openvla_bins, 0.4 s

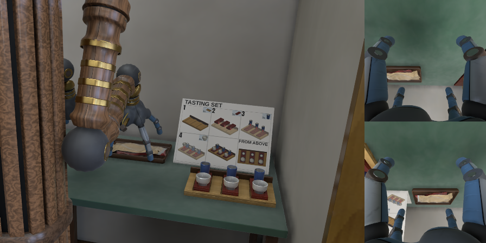R -180 75 1322, 0 81 59, -58 -48 66, 195, tips 0 -110 179, 110 0 179, 0 110 179, -110 0 179. L -418 49 1355, -1 80 59, -81 35 -48, 195, tips 0 110 179, 109 0 179, 0 -109 179, -109 -1 179. Base. Camera 617, 6 -96 -28

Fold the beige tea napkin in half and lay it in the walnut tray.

done
